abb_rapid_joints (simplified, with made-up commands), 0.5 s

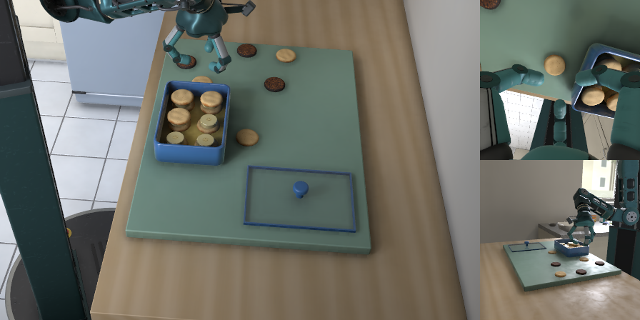R joints 43 -16 134 48 -113 107, 270 -63 997, 4 5 -100, -62 -78 -6, 48, tips 0 -32 136, 28 16 137, -28 16 137. Torso joints 836. Base. Camera -48 -1098 1829, 26 65 -72, 94 -33 4
MoveAbsJ [43.3,-15.8,133.5,48.0,-112.7,106.7], v10, fine, tool0;
g_MoveTo 47.6;
Set_thumb [0.0,-32.3,136.3];
Set_index [27.6,15.9,136.9];
Set_middle [-27.8,16.1,136.8];
Set_torso [836.2];
Set_base [0.0,0.0,0.0];

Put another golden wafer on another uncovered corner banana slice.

MoveAbsJ [35.9,-16.6,122.8,42.2,-108.7,93.0], v150, fine, tool0;
g_MoveTo 47.8;
Set_thumb [0.0,-32.1,137.0];
Set_index [28.0,16.0,137.0];
Set_middle [-28.5,15.7,136.9];
